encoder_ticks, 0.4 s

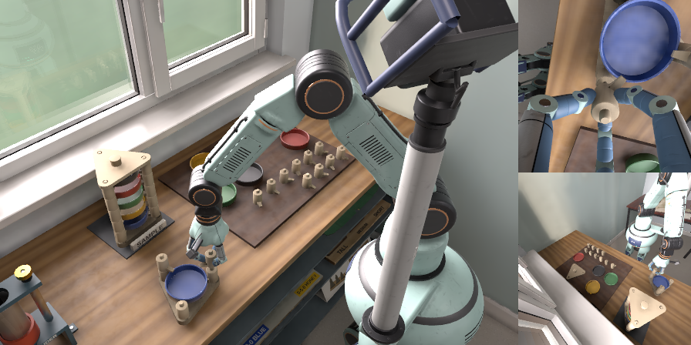R joints -39 33 109 -4 35 51, 366 305 114, 0 1 -100, 99 -15 0, 23, tips 0 -20 146, 17 11 146, -16 10 145. Torso joints 318. Base. Camera -195 761 1041, 50 -56 -66, -74 -67 2
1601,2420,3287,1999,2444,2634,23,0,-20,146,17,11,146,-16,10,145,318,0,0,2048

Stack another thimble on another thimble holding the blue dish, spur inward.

1603,2446,3291,1995,2413,2636,9,0,2,134,-9,-6,128,9,-5,129,318,0,0,2048
